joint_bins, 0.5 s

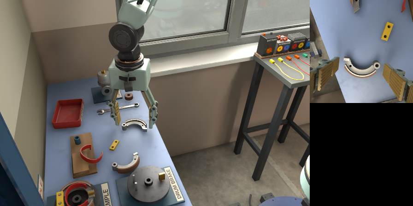R joints 32 46 108 0 27 -96, 661 -396 42, 0 0 -100, 90 -44 -1, 113. Torso joints 155. Camera 805 324 694, -23 -75 -62, -95 30 -1

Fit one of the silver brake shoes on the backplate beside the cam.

128 131 128 129 124 127 164 128
